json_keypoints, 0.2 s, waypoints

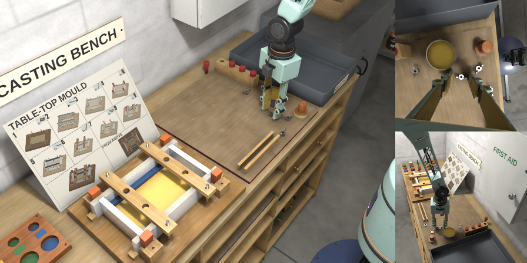R 590 -33 48, 0 0 -100, -95 31 0, 52. Camera 85 977 996, 47 -54 -70, -76 -65 0
{"arm": {"points": [590.8, -33.4, 168.2, 624.6, -44.5, 48.1, 556.2, -22.2, 48.3]}}

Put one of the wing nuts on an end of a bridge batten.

{"arm": {"points": [590.5, -33.4, 164.2, 624.6, -44.5, 44.1, 556.2, -22.2, 44.2]}}
